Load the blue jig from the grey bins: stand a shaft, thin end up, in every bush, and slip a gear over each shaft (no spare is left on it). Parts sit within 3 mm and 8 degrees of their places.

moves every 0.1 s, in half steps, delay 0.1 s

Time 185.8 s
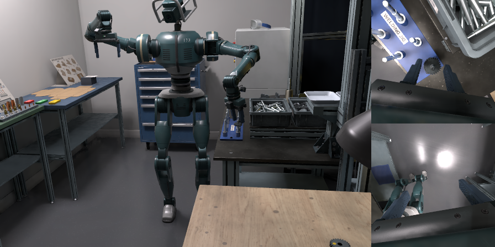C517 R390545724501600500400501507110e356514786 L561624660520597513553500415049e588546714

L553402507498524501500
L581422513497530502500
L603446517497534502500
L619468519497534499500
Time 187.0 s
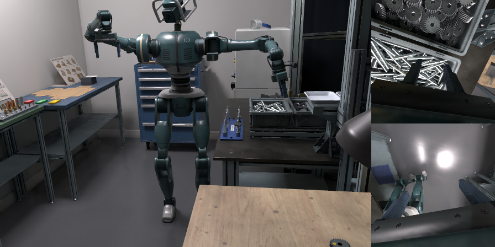C517 R390545724501600500400501507110e356514786 L628599671522597489485493401049e617538753

L620504520496534493500
L598504516497526495500
L568504512498518494500
L535502505499512496500
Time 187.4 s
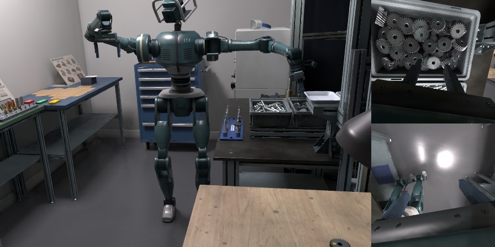C517 R390545724501600500400501507110e356514786 L650599674522596482465491407049e618539756

L513500501
hold
hold
hold
hold
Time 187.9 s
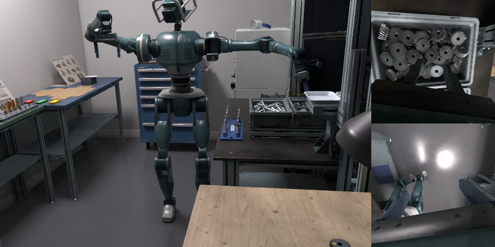C517 R390545724501600500400501507110e356514786 L654600675523595481460491409049e618540757

L501500504503488498500
L500502510507474496500
L495502518510456491500
L492504524513440487500
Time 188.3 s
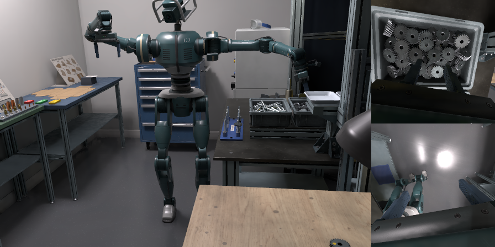C517 R390545724501600500400501507110e356514786 L654600677527595487472495404049e618540756

L493504529514432481500e485494464
Re499498503 L495504528513432479500e485492460
L496502522509448482500
L496500515505466487500
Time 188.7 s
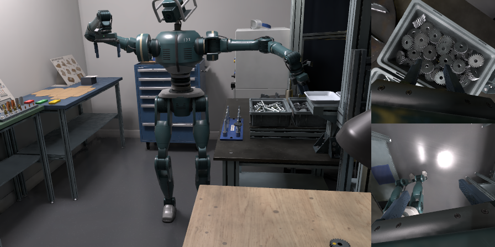C517 R390546724501600500400501507110e356514786 L653601682540591512519504402049e616538749

L498500508503484493500
hold
hold
L499500498500500500500
hold
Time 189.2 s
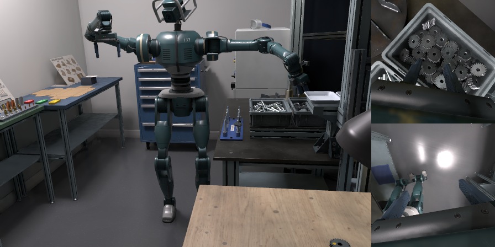C517 R390545724501600500400501507110e356514787 L653601684543589518530505405049e614539746

L501500502500498500500
L503504512492486498500
L505508525482470495500
L510512544470448491500
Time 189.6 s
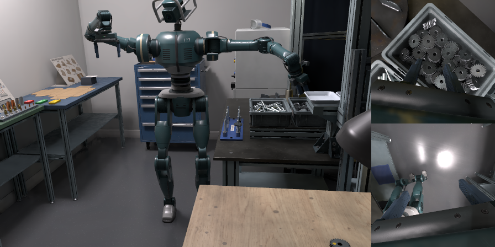C517 R390546724501600500400501507110e356514787 L653601684543589518534503406049e615539747

L514518556459428489500
L518526563454416490500
L521532563454414490500
L521538553461426492500
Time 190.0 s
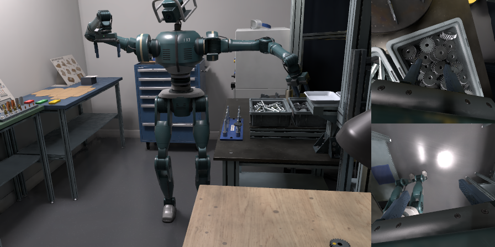C517 R390545724501600500400501507110e356514787 L656605696541590514573477435049e619540760

L522544540469444494500
L521544524483466497500
L517538510493486500500
L511526502
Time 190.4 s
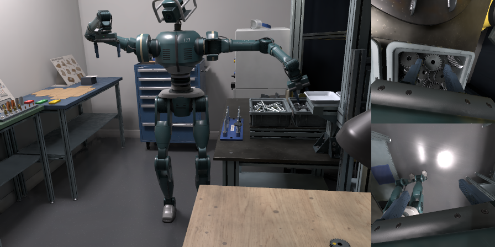C517 R390545724501600500400501507110e356514787 L661615705540591511590462479049e620541768

L506518501500500500500
L503510501
L500506500500500500460
L500504500500502500460
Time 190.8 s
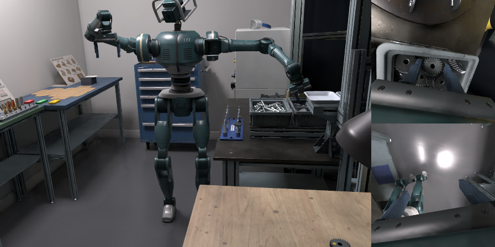C517 R390545724501600500400501507110e356514787 L662617705540591510590462480049e620541767

L500500500502502499460
L500500500502500499490
L499498498501500502490
L499490498501500502490
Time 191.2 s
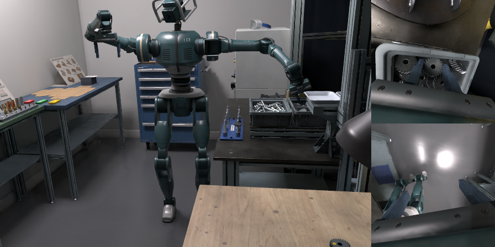C517 R390545724501600500400501507110e356514787 L662618705541591511590462480041e620541767

L495476496501500502500
L483454492506500506500
L466434489515498512500
L437428485527496518500
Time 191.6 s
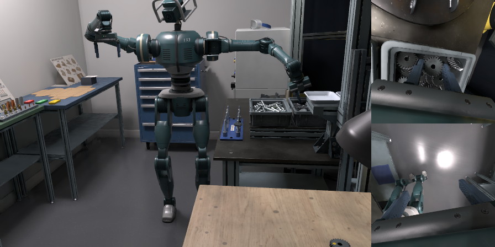C517 R390545724501600500400501507110e356514787 L661613704539591513591465479041e620541767

L415434485535494523500
Re500502500 L400448483538494528500e481486429
L396460486536494529500e477484426
L417472488527496523500
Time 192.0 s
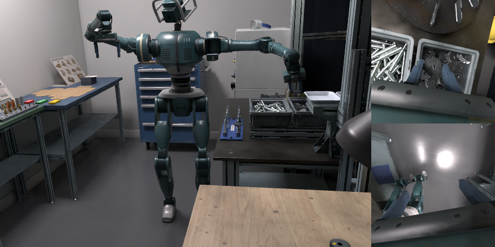C517 R390545724501600500400501507110e356514787 L644599701523591534596485477041e618539756

L444486492518496517500
L472494497
hold
L498500501500500500500
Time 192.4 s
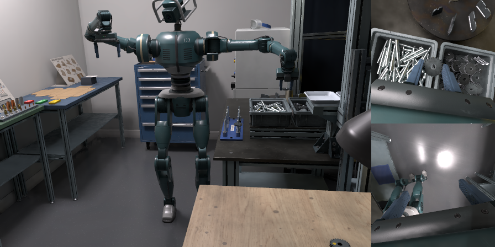C517 R390545724501600500400501507110e356514786 L631595699511587547598500478041e615538747

hold
hold
hold
L484500494498510504500
L461500485496520508500
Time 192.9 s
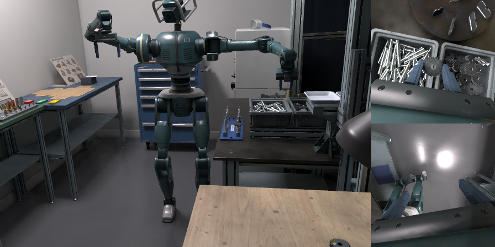C517 R390545724501600500400501507110e356514786 L631595699511587547598500478041e615538747

L430500475492536513500
L406500467488550518500
L389504464486558519500
L382508461486562519500
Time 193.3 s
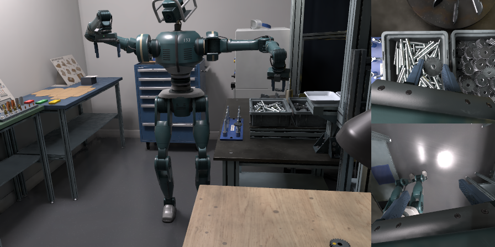C517 R390545724501600500400501507110e356514786 L617596694514591539589506454041e615538748

L381512460487564516500
L380518458486566515500e483494468
L383528458486568512500
L388536462488566508500
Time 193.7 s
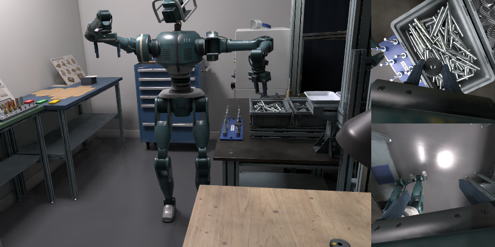C517 R390546724501600500400501507110e356514786 L592598686518596522557508418041e613537743

L399554465489562505500
L414570469489554502500
L438578479493538500500
L462572487496522501500
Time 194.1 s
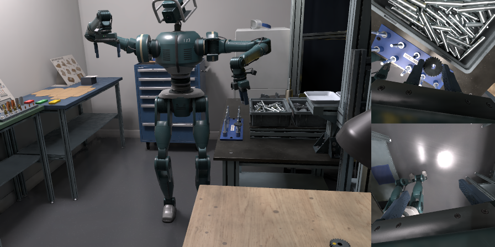C517 R390545724501600500400501507110e356514786 L570609679520598506514503401041e606540732

L484552494
L496530498498502501500
L500512500
hold
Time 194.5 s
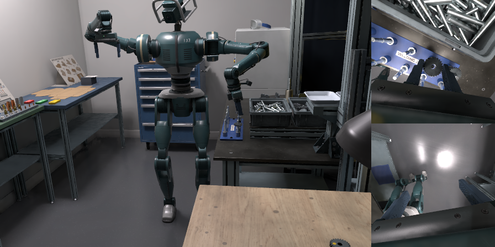C517 R390545724501600500400501507110e356514786 L565621677520598501504501400041e603544728

hold
hold
L500502500501500497500
L500504500
L499506498501500497500
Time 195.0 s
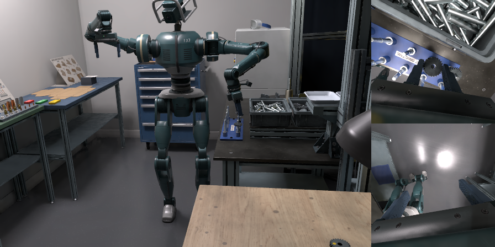C517 R390545724501600500400501507110e356514786 L565622677521598501504501400041e603544728

L497506499
L496506501
L496506501
L494506499501500497500
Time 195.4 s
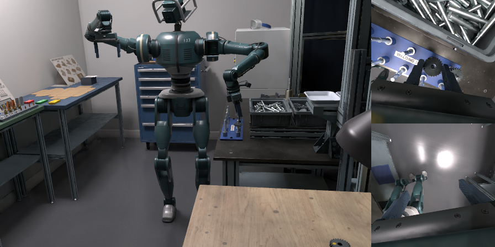C517 R390545724501600500400501507110e356514786 L565623677522598502504501400041e602545727

L494504499500500493500
L497504499500500486500e482496481
L500504500500500478500
L502504499500500476500
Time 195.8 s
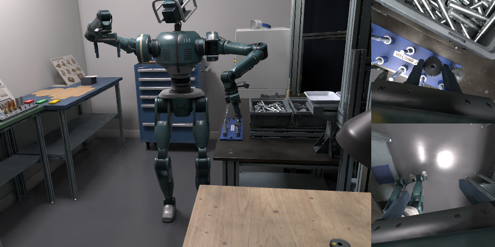C517 R390545724501600500400501507110e356514786 L564624677527596502504501400041e600545725

L501506502502500474500
L500506500501500480500
L500508500500500486500
L500510500500500493500
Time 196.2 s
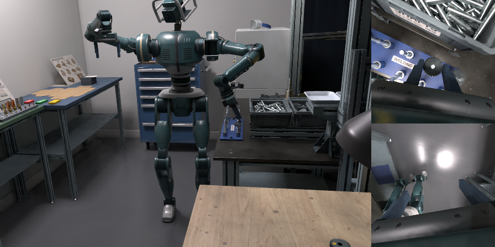C517 R390546724501600500400501507110e356514786 L564626677544590502504500400041e593546718

L500510500
L500510500
L500510500
L498510501
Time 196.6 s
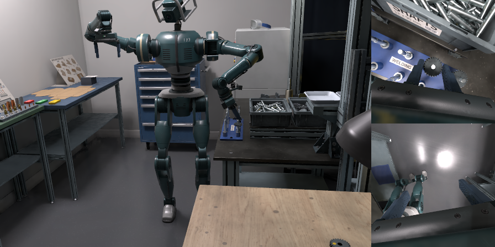C517 R390545724501600500400501507110e356514786 L564628677546589502504500400041e592547718

L498510501
L500510500
L500510500
L500508500
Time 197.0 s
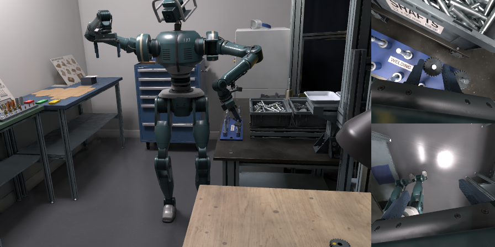C517 R390545724501600500400501507110e356514786 L564630677546589502504500400041e592548718

hold
hold
L500500500500500500500
hold
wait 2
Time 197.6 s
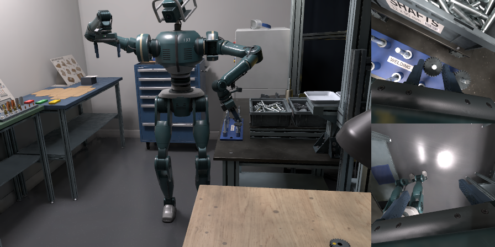C517 R390546724501600500400501507110e356514786 L564630677546589502504500400041e592548717

L500500500500500500514
L500500500500500500508
hold
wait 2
L502490499
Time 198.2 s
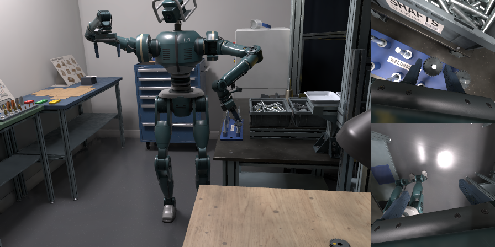C517 R390545724501600500400501507110e356514786 L564630677546589502504500400049e592548717

L503476501
L501446502501502502500
L503414501501506502500
L514396503502514503500
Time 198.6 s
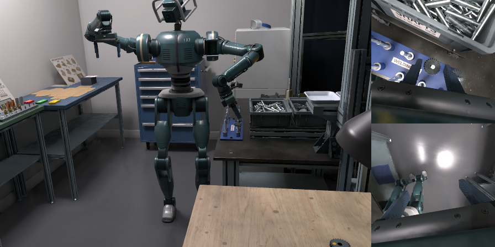C517 R390545724501600500400501507110e356514786 L564622677546589502503500400049e593546719

L528394505504526507500
L551406511504536509500
L574426517504544509500
L594450526504548509500
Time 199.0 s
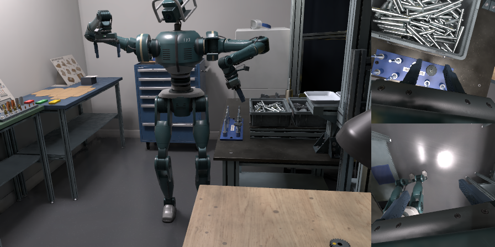C517 R390546724501600500400501507110e356514786 L572601679540591494482502402049e603537728

L606470528504548509500
L613488528502548506500
L616496528499550506500
L616502528499550506500
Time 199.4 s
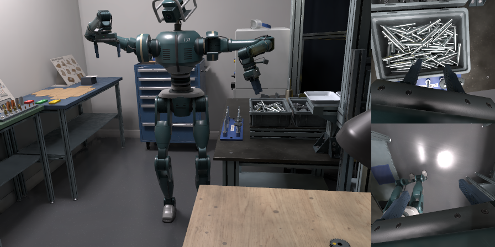C517 R390546724501600500400501507110e356514786 L598595685529594481444501417049e619539761

L614504529498550504500
L614508529496550501500e502524600
L614508529494550499500e498526590
L614510529493550500500
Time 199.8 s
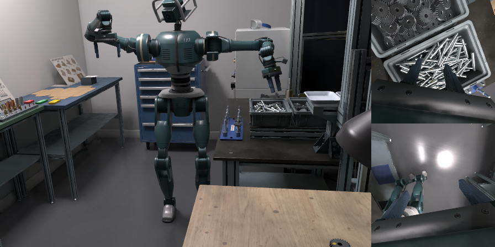C517 R390545724501600500400501507110e356514786 L619596690519594471421498439049e621542778

L614510529492550498500
L614510529491550497500
L614510529489550495500e496512519
L611510529488548493500e498518504
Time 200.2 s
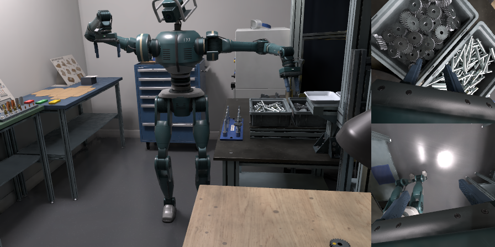C517 R390546724501600500400501507110e356514787 L647598697506591459403495475049e620546791

L606510528488546493500
L586508524490536492500
L561506515493526493500
L533504509495514496500
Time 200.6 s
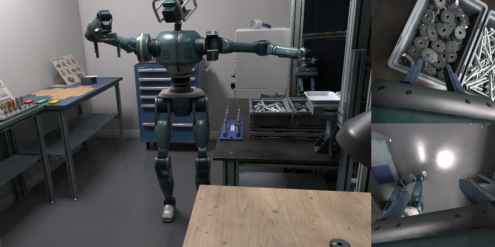C517 R390545724501600500400501507110e356514787 L666600702498588452400498502049e620547788

hold
hold
L500500500
hold
L500506490500496500500
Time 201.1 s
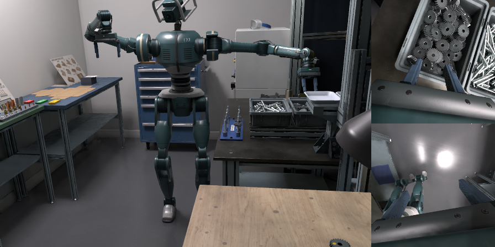C517 R390545724501600500400501507110e356514787 L667600703497587451400499504049e620547787

L499514477499490503500
L500530464498482504500
L499548455498478504500
L500554464497480502500
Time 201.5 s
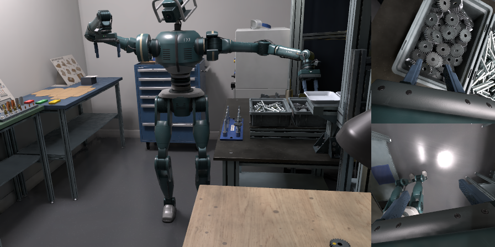C517 R390545724501600500400501507110e356514787 L667604698499587450400497497049e621546784

L498550479498488501500
L501536494
L501520497
L500510500
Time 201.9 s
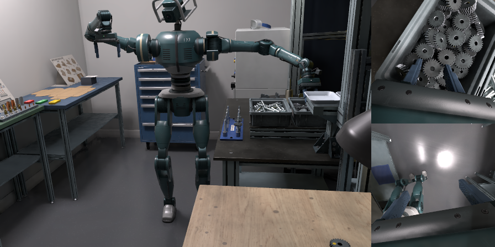C517 R390545724501600500400501507110e356514786 L667614693503586450401496487049e621544777

hold
hold
L500502500500498500460
L500502500500498500460
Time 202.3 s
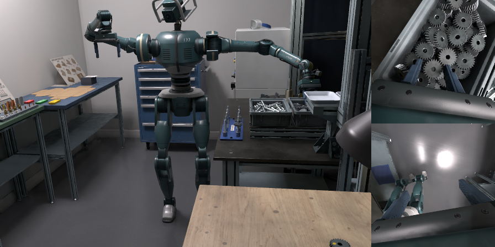C517 R390545724501600500400501507110e356514786 L667615693503586449401496488049e621544777

L500502500500500500460
L500502500500500500490
L500498500500500500490
L500488500500500500490
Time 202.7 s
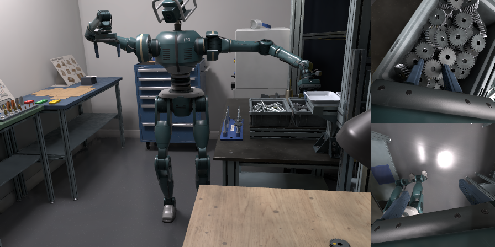C517 R390545724501600500400501507110e356514786 L667615693503586449401496487042e621544777

L493470497
L479444495502500499500
L463426491503500498500
L440424483504500495500
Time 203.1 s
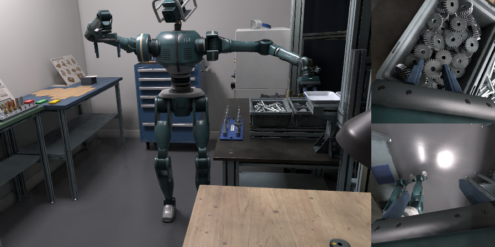C517 R390545724501600500400501507110e356514786 L665609693503586450401496487042e621545780

L428438479504500495500
L434462482
L452482486502502499500
L476494492
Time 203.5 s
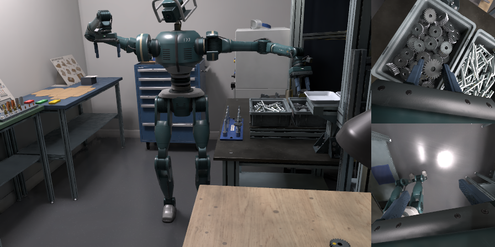C517 R390546724501600500400501507110e356514786 L652596689506587452401500487042e621544785

hold
hold
hold
L478500496506512494500
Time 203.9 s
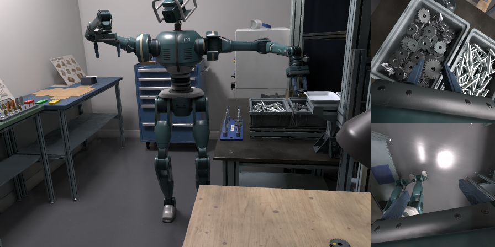C517 R390545724501600500400501507110e356514786 L649595688506588452401500488042e621544786

L452500489513528487500
L417500481522550478500
L391500475526570475500
L374502471531582474500
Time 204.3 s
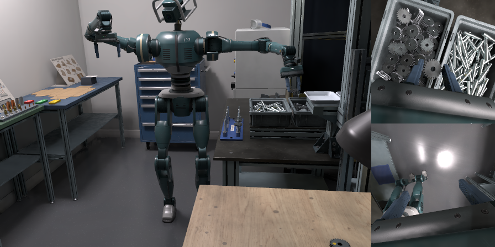C517 R390545724501600500400501507110e356514786 L636595685505592461402512515042e621543782

L369504470533586478500
L364506471533588480500
L366506470532588486500
Re500500500 L367508471530590492500e473478393
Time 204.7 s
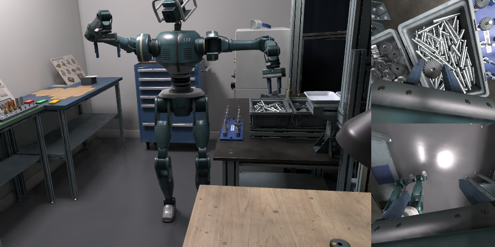C517 R390545724501600500400501507110e356514786 L604597678502599485440513579042e619539760

L367508471529590497500e463474392
L369510470527590501500
L368518473528592505500
L370524472527592511500
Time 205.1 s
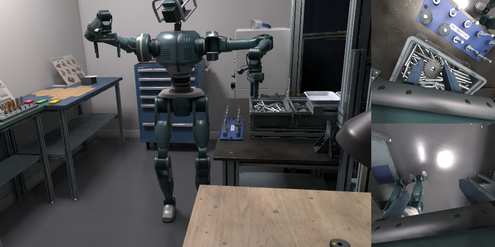C517 R390545724501600500400501507110e356514786 L579599673499600504496496600042e612535742

L372530471526588516500
L377544472522580519500
L389556476520570518500
L414568481512546514500e421534440
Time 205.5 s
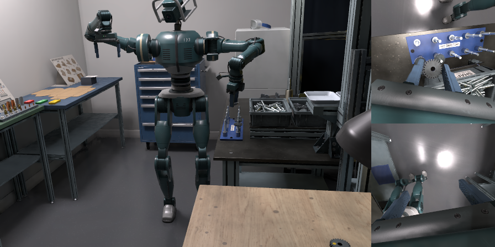C517 R390545724501600500400501507110e356514786 L552607667496597524556482581042e595538720

L442572486506524508500
L471556493
L491534497498502501500
L499514498
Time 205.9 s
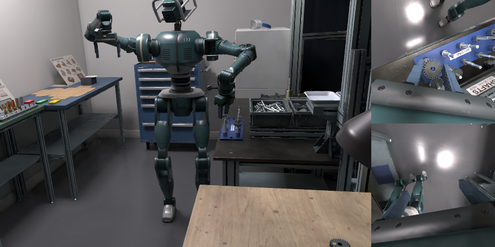C517 R390545724501600500400501507110e356514787 L541620665495595530569482570042e582545710

L502504499
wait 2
L500502500
L500504500497500499500
L500506500
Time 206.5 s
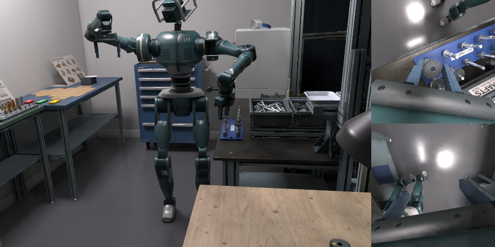C517 R390545724501600500400501507110e356514787 L541621665495596529569482570042e581546710

L502506499498500501500
L503506498
L505506497
L505504497501500502500
